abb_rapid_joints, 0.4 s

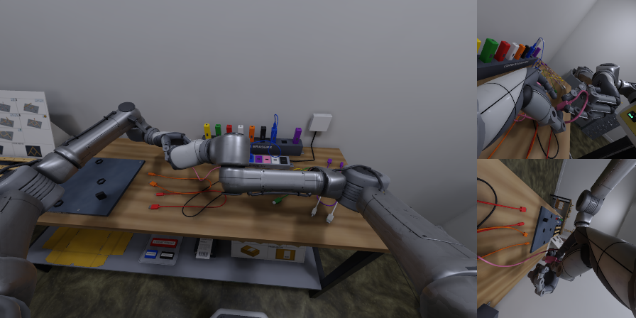R joints 64 22 -68 116 26 -44 -30, 557 225 185, 78 46 -42, -52 85 -4, 0, tips 18 47 131, 16 73 136, 7 49 68, -11 46 61. L joints 48 56 -36 76 147 -88 -1, 564 229 160, -79 -55 -26, -57 82 0, 17, tips 16 -27 122, 18 -73 123, 7 -47 80, -11 -43 71. Torso joints 652. Base. Head 4 42. Camera 139 8 557, 74 5 -68, 7 -100 0
T_ROB_R: MoveAbsJ [63.7,22.0,-68.4,116.2,25.5,-43.5,-29.8], vmax, fine, tool0;
T_ROB_R: g_MoveTo 0.0;
T_ROB_R: Set_thumb [18.3,47.1,131.0];
T_ROB_R: Set_index [15.8,72.6,135.8];
T_ROB_R: Set_middle [7.1,48.5,67.6];
T_ROB_R: Set_ring [-11.1,46.2,60.8];
T_ROB_L: MoveAbsJ [48.0,56.1,-36.1,76.5,146.8,-88.2,-1.4], vmax, fine, tool0;
T_ROB_L: g_MoveTo 17.1;
T_ROB_L: Set_thumb [15.8,-26.7,122.1];
T_ROB_L: Set_index [17.5,-73.0,123.3];
T_ROB_L: Set_middle [6.7,-47.0,79.9];
T_ROB_L: Set_ring [-10.7,-43.2,71.0];
Set_torso [652.0];
Set_base [0.0,0.0,0.0];
Set_head [4.2,42.2];

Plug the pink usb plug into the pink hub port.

T_ROB_R: MoveAbsJ [63.5,22.4,-68.4,116.6,25.5,-43.5,-29.8], vmax, fine, tool0;
T_ROB_R: Set_thumb [24.2,86.0,105.1];
T_ROB_R: Set_index [27.8,16.5,102.4];
T_ROB_R: Set_middle [7.0,47.8,68.1];
T_ROB_R: Set_ring [-11.1,46.0,60.9];
T_ROB_L: MoveAbsJ [49.7,56.9,-34.4,70.3,147.3,-94.5,-2.0], vmax, fine, tool0;
T_ROB_L: g_MoveTo 15.1;
T_ROB_L: Set_thumb [15.8,-28.7,122.1];
T_ROB_L: Set_index [17.6,-73.1,123.2];
T_ROB_L: Set_middle [6.6,-47.2,79.5];
T_ROB_L: Set_ring [-10.7,-43.0,70.4];
